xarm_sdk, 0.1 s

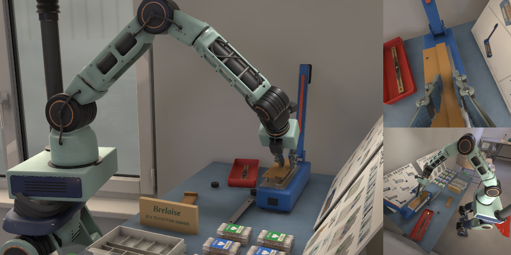R 628 122 112, 21 67 -71, 95 -30 0, 21. Base. Camera 512 -1081 463, -13 97 -20, 99 13 -1
arm.set_servo_cartesian([628.3, 121.6, 112.1, -179.9, -45.0, 72.2])
arm.set_gripper_position(129)
base.move(0.0, 0.0, 0.0)

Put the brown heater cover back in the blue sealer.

arm.set_servo_cartesian([628.3, 121.6, 104.1, -180.0, -45.0, 72.3])
arm.set_gripper_position(60)
base.move(-0.1, -0.2, 0.0)
